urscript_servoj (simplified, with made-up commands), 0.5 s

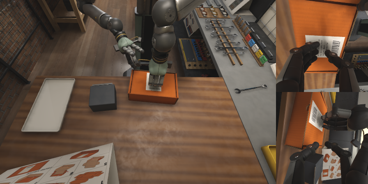R joints -17 38 -23 135 -2 -34 27, 488 -112 124, 82 43 -36, 31 18 93, 14, tips 0 -17 145, 23 103 129, 0 15 147, -23 103 129. L joints 100 1 -115 72 -71 19 156, 564 -11 103, -4 1 -100, -99 10 5, 16, tips 0 16 145, 23 -15 147, 0 -17 147, -23 -20 148. Torso joints 786. Base. Camera 943 -105 612, -52 2 -86, 0 100 2
right: servoj([-0.2899, 0.6654, -0.3996, 2.3481, -0.0352, -0.5935, 0.4777])
right: rq_move(226)
right: set_thumb([0.000, -0.017, 0.145])
right: set_index([0.023, 0.103, 0.129])
right: set_middle([0.000, 0.015, 0.147])
right: set_ring([-0.023, 0.103, 0.129])
left: servoj([1.7398, 0.0122, -2.0007, 1.2569, -1.2337, 0.3278, 2.7214])
left: rq_move(224)
left: set_thumb([0.000, 0.016, 0.145])
left: set_index([0.023, -0.015, 0.147])
left: set_middle([0.000, -0.017, 0.147])
left: set_ring([-0.023, -0.020, 0.148])
set_torso([0.786])
set_base([0.000, 0.000, 0.0000])

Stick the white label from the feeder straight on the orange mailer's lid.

right: servoj([-0.2405, 0.9890, -0.1483, 2.2202, -0.3810, -0.1973, 0.8971])
right: set_index([0.023, 0.102, 0.129])
right: set_ring([-0.023, 0.102, 0.129])
left: servoj([1.7182, 0.0416, -1.9974, 1.3547, -1.1999, 0.2192, 2.7843])
left: rq_move(227)
left: set_middle([0.000, -0.016, 0.147])
left: set_ring([-0.023, -0.016, 0.147])
set_base([0.000, 0.000, -0.0002])
